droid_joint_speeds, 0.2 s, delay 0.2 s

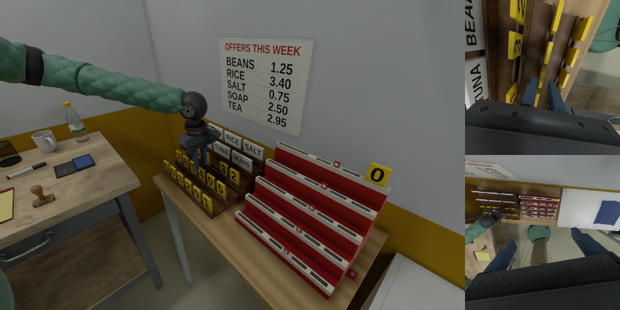R joints 136 49 -108 108 -57 98 -123, 654 -229 678, 0 0 -100, 0 -100 0, 110. L joints 70 46 -95 113 69 -77 -38, 660 166 63, 0 0 -100, -95 30 0, 22. Torso joints 890. Camera 199 -256 474, 72 45 -53, 51 -86 -3

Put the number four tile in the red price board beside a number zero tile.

[0.00, 0.00, 0.00, 0.00, 0.00, 0.00, 0.00, 0.00, -0.03, -0.01, -0.01, -0.03, -0.03, 0.03, -0.01, 0.80, 0.000]
